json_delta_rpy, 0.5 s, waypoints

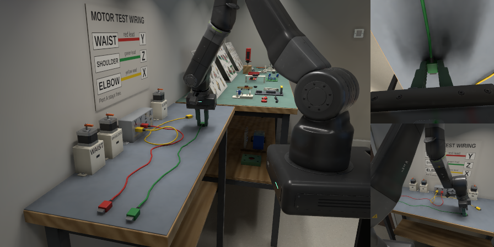R 380 -399 16, -5 -25 -97, 99 -17 0, 19. Camera 332 744 362, 10 -95 -29, -99 -10 -1

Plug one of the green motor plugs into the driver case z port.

{"arm": {"position": {"x": 6.0, "y": -0.3, "z": 11.2}, "rotation": {"roll": 0.1, "pitch": 0.0, "yaw": 5.5}, "grip": 0.00}}
